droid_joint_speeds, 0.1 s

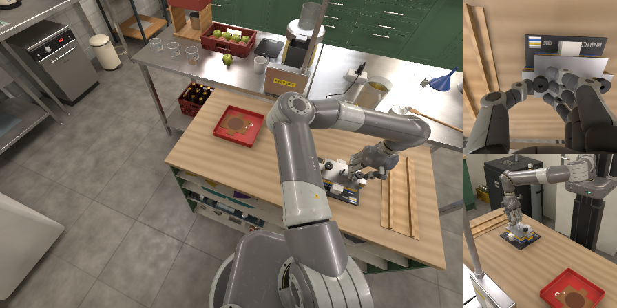R joints -25 79 -79 105 55 92 173, 541 -240 965, 0 0 -100, 13 99 0, 28, tips 0 -25 176, 30 19 177, 0 26 179, -30 19 177. Torso joints 874. Base. Camera 8 175 1731, 53 14 -83, 26 -97 0

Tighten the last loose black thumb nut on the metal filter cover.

[-0.04, 0.19, -0.16, 0.00, 0.04, 0.26, -0.12, 0.83, 0.000, -0.014, 0.011, 0.000, 0.000, 0.000, 0.000, 0.037, 0.010, 0.000, -0.004, -0.010, -0.006, 0.000, 0.000, 0.00]
